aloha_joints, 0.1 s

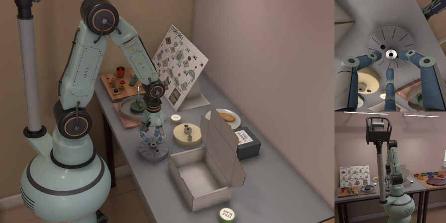R joints 18 8 141 3 24 -111, 274 -98 83, 1 -2 -100, 1 100 -2, 40, tips 0 -28 147, 25 14 147, -24 14 147. Torso joints 292. Base. Camera -474 -962 1082, 55 58 -60, 74 -67 3
[0.318, 0.134, 2.466, 0.059, 0.415, -1.933, 0.28, 0.000, -0.028, 0.147, 0.025, 0.014, 0.147, -0.024, 0.014, 0.147, 0.292, 0.000, 0.000, 0.000]

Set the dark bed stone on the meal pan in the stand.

[0.316, 0.178, 2.462, 0.085, 0.384, -1.966, 0.28, 0.000, -0.028, 0.147, 0.025, 0.014, 0.147, -0.024, 0.014, 0.147, 0.292, 0.000, 0.000, 0.000]
